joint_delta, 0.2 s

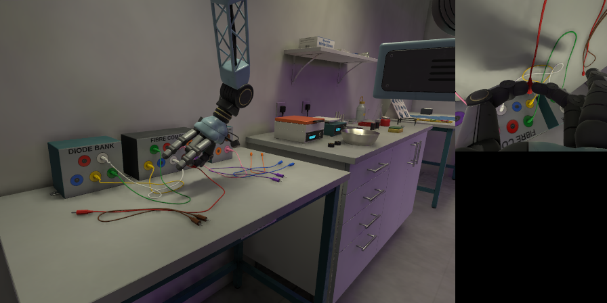R joints -28 62 -33 114 -67 -52 -13, 711 117 73, 32 43 -85, -26 90 36, 4, tips 0 -17 158, 30 109 168, 0 11 160, -30 110 168. Torso joints 709. Camera 67 702 330, 62 -74 -24, -76 -65 2

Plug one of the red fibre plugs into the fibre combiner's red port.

R591500543467469401597496t500510494i500499500m500483490r500499501 T499
